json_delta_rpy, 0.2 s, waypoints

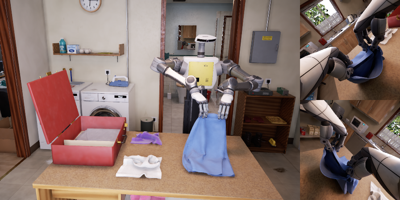R 809 -52 244, 10 10 -99, 91 39 14, 0, tips 19 52 132, 27 66 137, 7 63 138, -12 53 131. L 811 61 238, 11 -9 -99, -95 29 -13, 0, tips 19 -53 130, 27 -65 136, 7 -63 136, -11 -57 132. Base. Camera 2253 -268 729, -96 -8 -27, -9 100 1

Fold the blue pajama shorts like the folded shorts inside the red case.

{"right": {"position": {"x": -12.9, "y": -0.1, "z": -10.0}, "rotation": {"roll": 0.4, "pitch": -0.9, "yaw": 0.0}, "thumb": {"thumb_x": 3.9, "thumb_y": 33.5, "thumb_z": -20.9}, "index": {"index_x": -6.4, "index_y": -30.4, "index_z": -13.9}, "middle": {"middle_x": -1.2, "middle_y": -18.5, "middle_z": -9.7}, "ring": {"ring_x": 0.0, "ring_y": -0.1, "ring_z": 0.0}}, "left": {"position": {"x": -13.0, "y": -0.2, "z": -9.1}, "rotation": {"roll": -0.1, "pitch": -1.1, "yaw": 0.0}, "thumb": {"thumb_x": 3.0, "thumb_y": -27.6, "thumb_z": -16.2}, "index": {"index_x": -6.1, "index_y": 26.3, "index_z": -11.9}, "middle": {"middle_x": -1.1, "middle_y": 13.7, "middle_z": -6.9}, "ring": {"ring_x": 0.0, "ring_y": 0.3, "ring_z": -0.1}}, "base": {"forward": -0.2, "left": 0.0, "turn_left": 0.0}}
